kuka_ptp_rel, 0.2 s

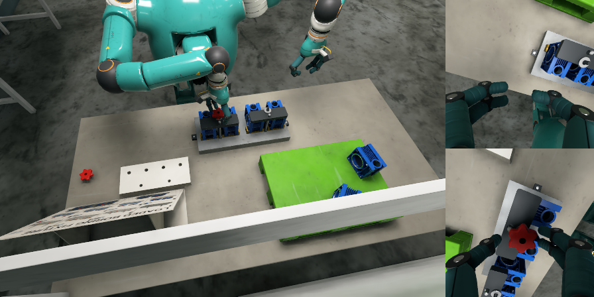R joints 97 27 -65 98 89 -98 -114, 392 46 162, 0 0 -100, -91 -40 0, 59, tips 0 -39 145, 12 38 146, -12 37 146. L joints 98 113 -79 130 -71 86 -36, 305 381 221, 0 0 -100, 26 -97 0, 33, tips 0 26 129, 12 -25 131, -12 -24 130. Torso joints 472. Base. Camera 916 -20 822, -50 7 -87, 17 99 -1

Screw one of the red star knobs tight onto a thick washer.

R: PTP_REL {A1 0.02, A2 0.01, A3 -0.02, A4 0.03, A5 -0.03, A6 -0.05, A7 -1.68}
R: GRIP(59.8)
L: GRIP(33.0)
